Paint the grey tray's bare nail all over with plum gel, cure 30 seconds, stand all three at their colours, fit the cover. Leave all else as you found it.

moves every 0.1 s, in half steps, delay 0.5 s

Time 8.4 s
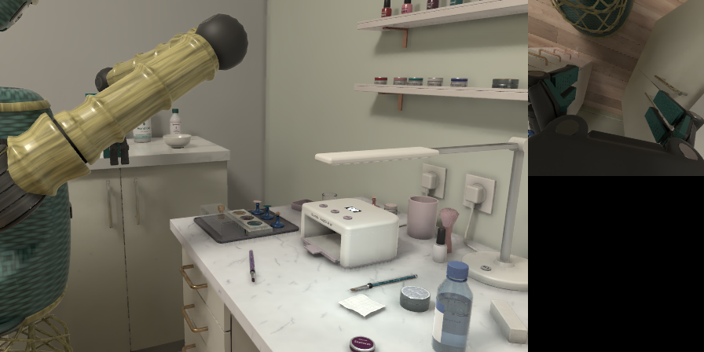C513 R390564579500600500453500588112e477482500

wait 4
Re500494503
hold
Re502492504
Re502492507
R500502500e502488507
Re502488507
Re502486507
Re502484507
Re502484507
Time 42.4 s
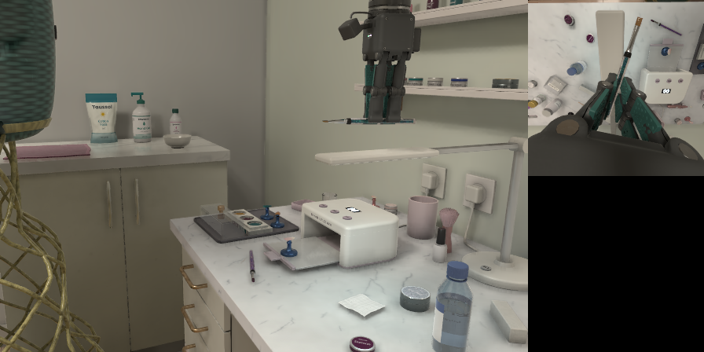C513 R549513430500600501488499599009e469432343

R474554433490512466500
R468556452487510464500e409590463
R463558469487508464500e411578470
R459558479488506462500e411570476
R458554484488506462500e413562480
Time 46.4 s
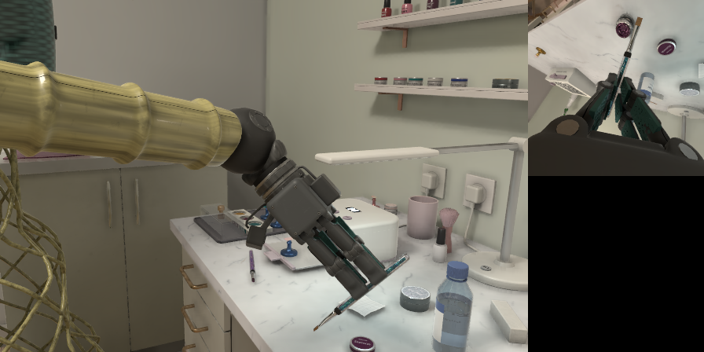C513 R533561382568570476522512597009e406492318

hold
R514506491e506504503
R529514483e516502504
R543522477e526498504
R547526472e533494506
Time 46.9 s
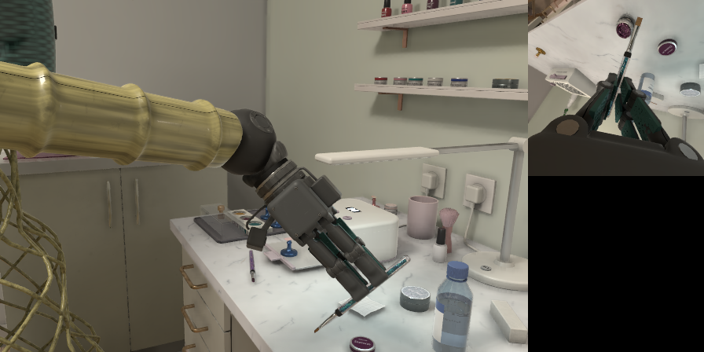C513 R533561382568570476522512597009e406492319

R541528475e530496506
R532528480e524500506
R517524491e514504505
R501522499e504508504
R496520502e500508503
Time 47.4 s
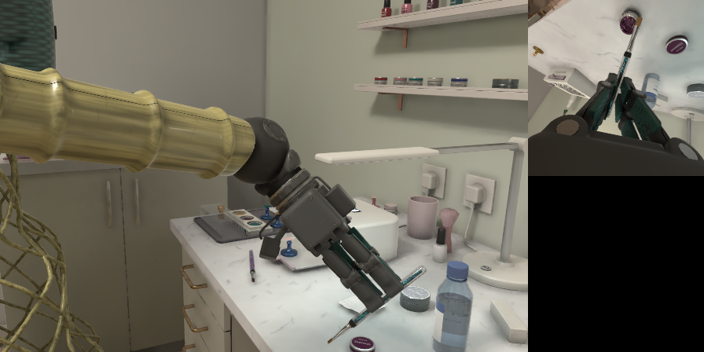C513 R538564378568570476522512597009e409492319

R496518502e500508503
R494510503
hold
R497490503
R501480501
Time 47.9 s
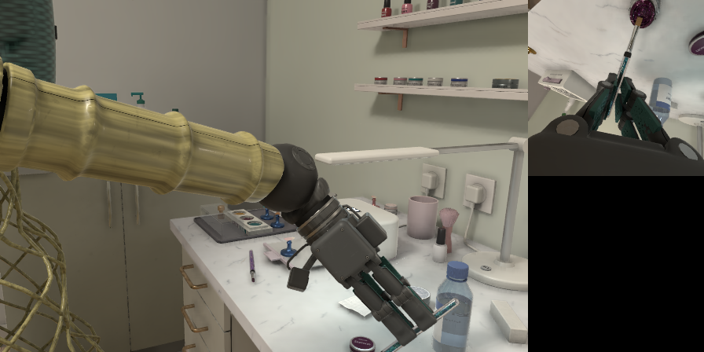C513 R546572374568570476521512597009e414493321

R503474500
R503470500e496492496
R501466501
R500466500
R500478500
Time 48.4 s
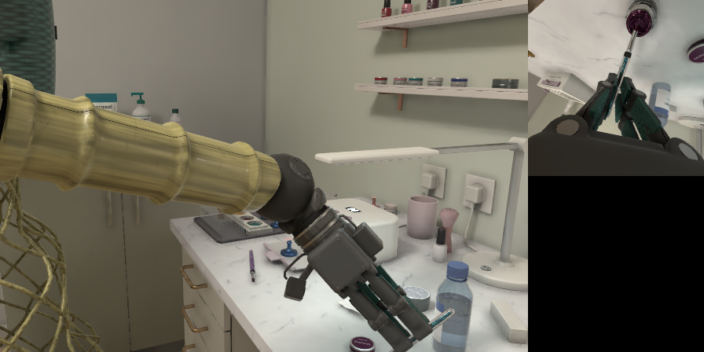C513 R545574374568570476521512597009e414494321

hold
hold
R499498501
hold
hold
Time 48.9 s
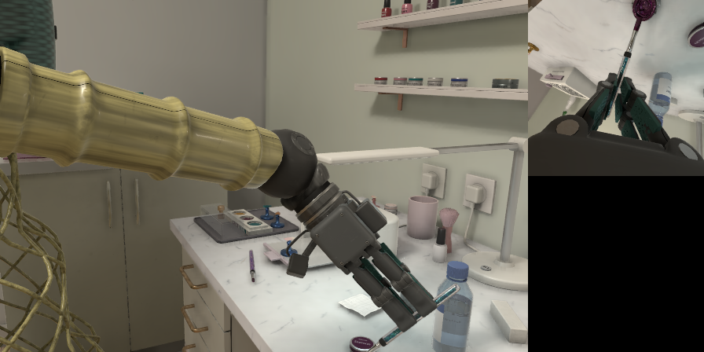C513 R545566374568570476521512597009e414490320

R500480500503500506500
R501458501505502513500e508476494
R503434508511508521500e525464496
R506420517515516525500e538464500
R513418528518524527500e561460507
R519420536521532527500e577456513
R520422540521536527500e584446517
